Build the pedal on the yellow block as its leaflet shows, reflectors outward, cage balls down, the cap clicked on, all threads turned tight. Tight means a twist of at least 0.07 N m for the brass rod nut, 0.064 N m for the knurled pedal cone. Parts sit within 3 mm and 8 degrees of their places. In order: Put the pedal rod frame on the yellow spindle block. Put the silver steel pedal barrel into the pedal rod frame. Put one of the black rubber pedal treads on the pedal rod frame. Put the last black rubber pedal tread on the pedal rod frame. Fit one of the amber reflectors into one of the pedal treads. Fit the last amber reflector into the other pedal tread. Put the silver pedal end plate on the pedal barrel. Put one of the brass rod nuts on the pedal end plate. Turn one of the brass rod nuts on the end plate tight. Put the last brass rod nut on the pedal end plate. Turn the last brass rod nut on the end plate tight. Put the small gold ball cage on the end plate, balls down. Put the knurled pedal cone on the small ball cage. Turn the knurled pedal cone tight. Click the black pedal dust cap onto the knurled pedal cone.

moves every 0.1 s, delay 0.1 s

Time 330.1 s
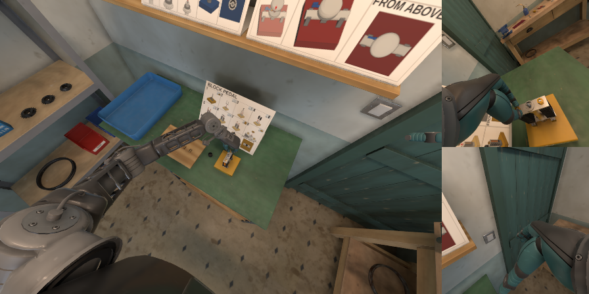C564 R605556285501582557600500499096t515488623i521606624m504606625r487607622e618546181 L514674334500600501411500546000t516463624i516442625m507456569r490459561e422621301 E531564

L501499500499557501500
L501499500499557501500t499491497m500500497r500499498
L501499500499541501500
L501499500500517501500m500500497r500499498
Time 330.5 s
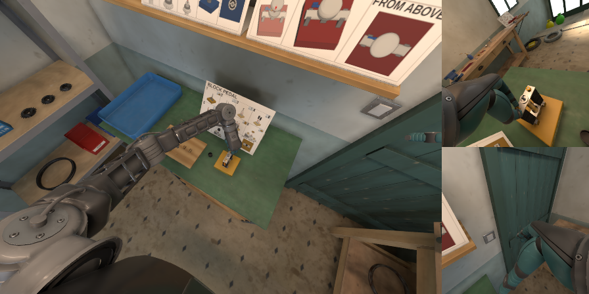C564 R605556285501582557600500499096t515488623i521606624m504606625r487607622e618546181 L514674334500600499473501596000t516463624i516442625m507456565r490458558e442614307 E531564

Lt499492497m500499498
Lt498495499i501505499r500499499
L500499500500500500500t498497499i500503499m500500501r500500501
Lm500500502r500500502
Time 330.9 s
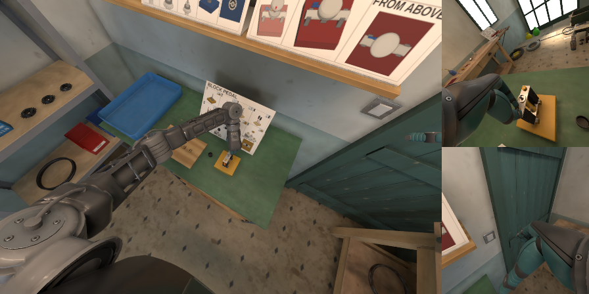C564 R605556285501582557600500499096t515488623i521606624m504606625r487607622e618546181 L514674334500600500480500598000t516464624i516442625m507455563r490457556e443613308 E531564

Lt499497499i500503499
Lt500499500i500501500m500500499r500500499
L500500500500497500500t501501500i500499500
L500500500500479500500t501503500i500497500
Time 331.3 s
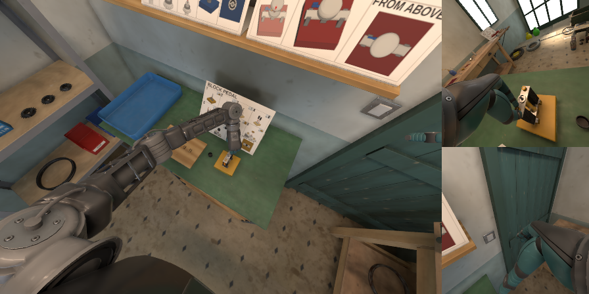C564 R605556285501582557600500499096t515488623i521606624m504606625r487607622e618546181 L514674334500600500480500598002t515465624i516441625m507455564r490457557e443613308 E531564

L500501499500457500500
L498501499500446500500
L499501500501443499500t500501500i499500500m500500501r500500501
L500500500501444499500t500501500m500500502r500501504
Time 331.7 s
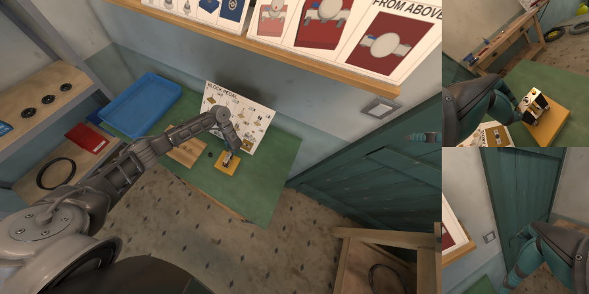C564 R605556285500582557600500499096t515488623i521606624m504606625r487607622e618546181 L514674334499600500426499567005t516467624i516438625m507456563r490458556e429619303 E531564

L499500500500445499500m500501507r500502506
L499500500500447499500i500499500m499500505r500502506
L500500499500450499500m499500503r500501505
L501499499501462499500m500500502
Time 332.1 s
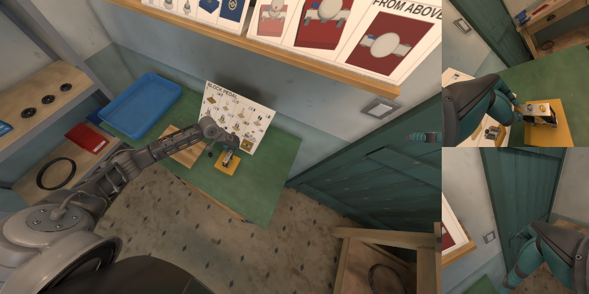C564 R605556285500582557600500499096t515488623i521606624m504606625r487607622e618546181 L513674334499600500401499483006t516468624i515437625m506456569r490460563e410627291 E531564

L501499500501481499500m500500502r500500502
Lm500500502
Li500501500m500500502r500500501
Lm500500502
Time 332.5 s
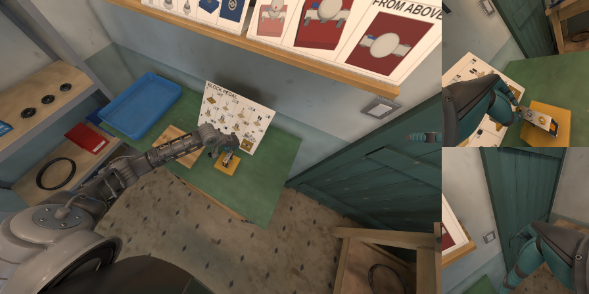C564 R605556285500582557600500499096t515488623i521606624m504606625r487607622e618546181 L514674334500600500406500467006t516468624i515437625m506457572r490460566e410629289 E531564

Lm500500502
Lt499497500i500504500m500500502
Lt500496499i501504499
L500501499t499497500i500503500
L500501499500501500500t500498499i500503499
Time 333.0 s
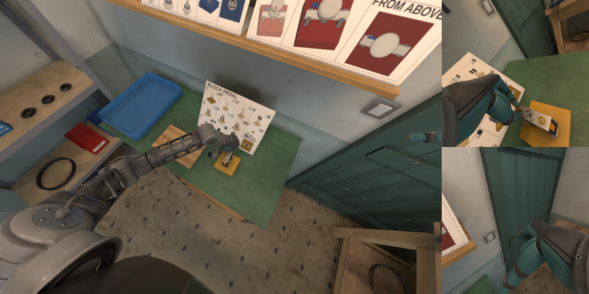C564 R605556285501582557600500499096t515488623i521606624m504606625r487607622e618546181 L514674334500600500406500467002t515466624i516440625m507457574r490460566e410629289 E531564

L500500500500505500500t501494498i501507498m500500498r500500498
L500500500500521500500t502490497i502511496m500500497r500500497
L500500500500540500500t501491497m500500497
L500500500500550500500m500500497r500500497e513472536
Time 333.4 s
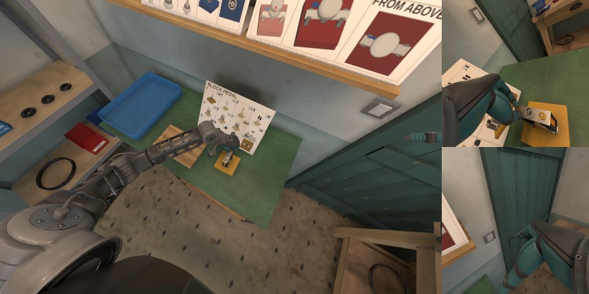C564 R605556285501582557600500499096t515488623i521606624m504606625r487607622e618546181 L514674334500600501400500498000t515464623i516442625m507456571r490460563e411625294 E531564

L500500500499552500500m500500497r500500497
L499500501499554501500m500500497
L501500499499556500500m500500497r500500497
L501499499499557500500
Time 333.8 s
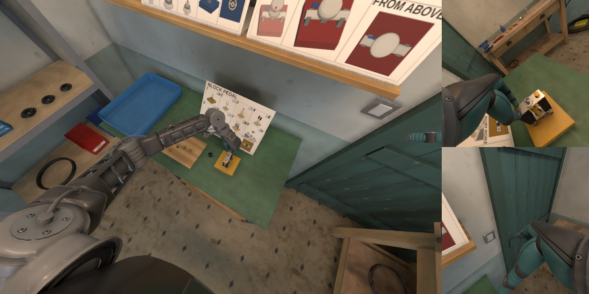C564 R605556285501582557600500499096t515488623i521606624m504606625r487607622e618546181 L514674334500600500430500571000t515464623i516442624m507456568r490460560e425616306 E531564

L501499500499557501500m500500497r500499497
L501499500500540501500
L501499500500517501500m500500497
Lm500499498r500499499
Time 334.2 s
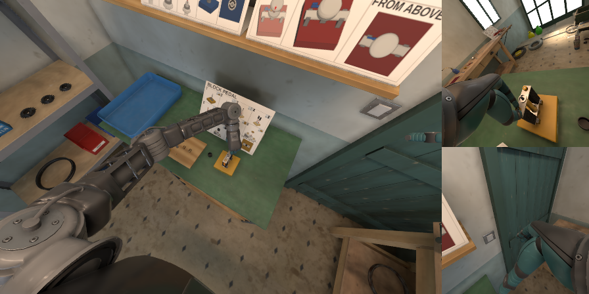C564 R605556285501582557600500499096t515488623i521606624m504606625r487607622e618546181 L514674333500600499480501598000t515464623i516442624m507456565r490459557e442611309 E531564

hold
L500500500
Lt501496499i501504499
Lt500499500i500499500m500501500
